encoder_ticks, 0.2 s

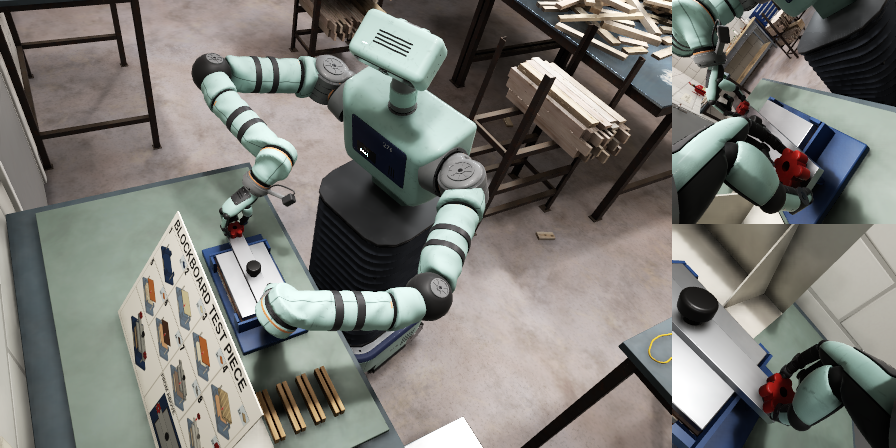R joints 106 48 -82 117 97 -111 144, 512 -59 918, 1 0 -100, 97 -24 1, 11, tips 4 24 103, 17 57 105, 5 38 53. L joints 84 49 -50 65 155 -119 -41, 577 175 918, 0 -1 -100, 46 89 0, 31, tips 13 -10 104, 13 -70 105, 5 -37 59. Torso joints 162. Base. Camera 950 591 1830, -52 -43 -74, -74 66 14
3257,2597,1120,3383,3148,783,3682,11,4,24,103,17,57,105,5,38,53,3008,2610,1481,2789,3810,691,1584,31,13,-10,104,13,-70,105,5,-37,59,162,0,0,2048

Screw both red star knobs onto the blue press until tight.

3263,2595,1115,3378,3160,775,3694,0,27,60,84,20,25,89,5,38,53,2949,2684,1514,2933,3659,910,1719,29,13,-10,104,12,-68,105,5,-36,62,162,0,0,2048
